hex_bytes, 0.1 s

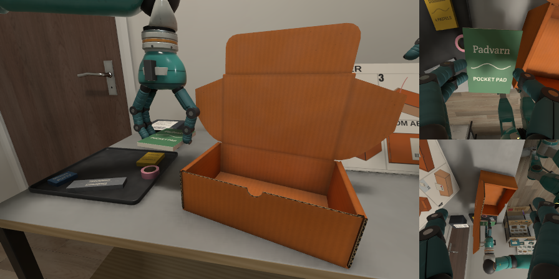R 332 -43 259, -49 87 7, -16 -1 -99, 126, tips 0 -75 146, 12 74 147, -12 74 147. L -87 106 346, -2 100 0, 95 2 -32, 70, tips 0 46 145, 12 -41 147, -12 -41 147. Base. Head 10 19. Camera 228, 0 32 95, 100 0 0

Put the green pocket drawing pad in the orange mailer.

8008008008008008000008008008008008008008008008007F19337F57FC7FA84D8FD800800800800800800800800800800800800800800
